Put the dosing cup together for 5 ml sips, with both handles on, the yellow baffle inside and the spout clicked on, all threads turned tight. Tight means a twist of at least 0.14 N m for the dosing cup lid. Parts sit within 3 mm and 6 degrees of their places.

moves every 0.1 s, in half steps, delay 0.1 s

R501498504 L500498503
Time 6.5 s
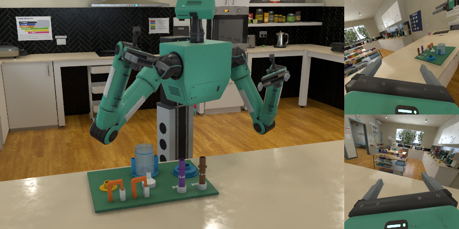C516 R483550570549509413419469451110e426630636 L607585657465507406417543534110e626661756

R501494504 L500494503
R500482503e500484500 L501482504e500484500
R500466503e501470502 L501468504e497470502
R501454504e500458500 L501456504e498458501
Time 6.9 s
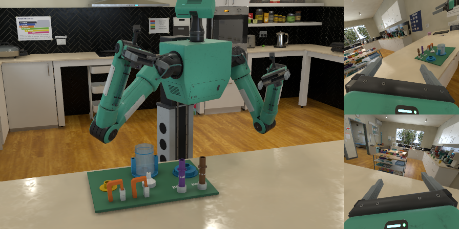C516 R483548569549509413419469451110e426629636 L607582657465507406417543534110e626660755

R501446504e496450495 L501448504e505454494
R501444504e495446494 L500444503e509452488
R500450503e498454497 L500452503e504456495
R500456503e500460500 L500458503e498460501
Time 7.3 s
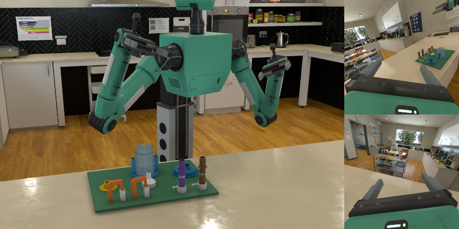C516 R483537570549509413419469451110e426618635 L607571657465507406417543534110e627650754

R501456504e500460500 L501456504e498458501
R499454506e500458500 L501456504e500458500
R501456504e500460500 L501458504e500458500
R501458504e501462502 L500460503e498460501
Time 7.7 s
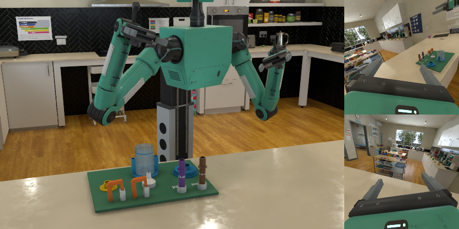C516 R483528570549509413419469451110e426609635 L607562657465507406417543534110e627641754

R501460504e502462503 L501460502e497460502
R500466503e503470508 L500468503e493464510
R500480503e503482508 L501480504e493476510
hold
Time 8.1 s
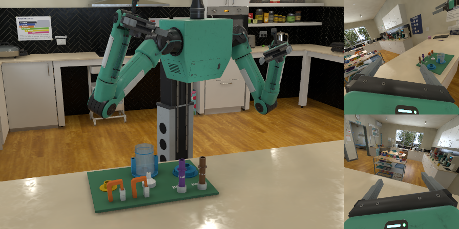C516 R483520570549509413419469451110e426601635 L607555657465507406417543534110e626632755

hold
hold
hold
hold
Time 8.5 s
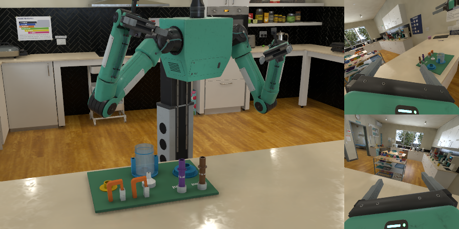C516 R483520569549509413419469451110e426600636 L607555657465507406417543534110e626631756

B500498499
B500491496
B499480491
B498469486
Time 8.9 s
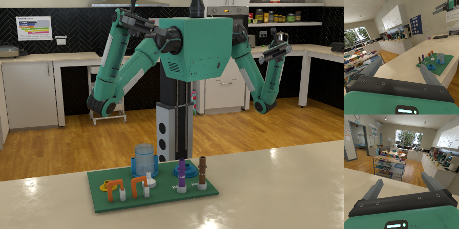C516 R480520569548509413418469452110e425600636 L605555656465507407417543535110e624631754

B497460481
B497452477
B497446474
B496440472
